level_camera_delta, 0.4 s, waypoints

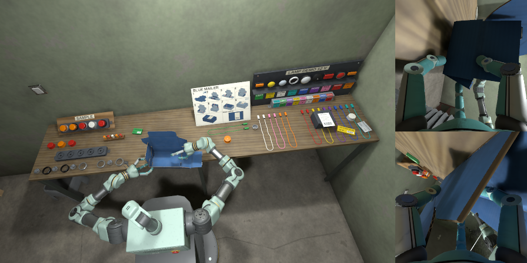R -288 1335 708, -90 44 -3, 8 10 -99, 82, tips 0 -51 146, 39 23 147, -44 26 147. L -483 1334 634, 73 31 61, -10 -84 54, 69, tips 0 42 147, 36 -21 146, -36 -27 146. Base. Camera 2238, -9 83 55, 99 10 0

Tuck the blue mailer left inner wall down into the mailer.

R498520497499500501530t500501500i547516489m500500500 L498489505522501507493t500496499i495503499m502509499 B500500500
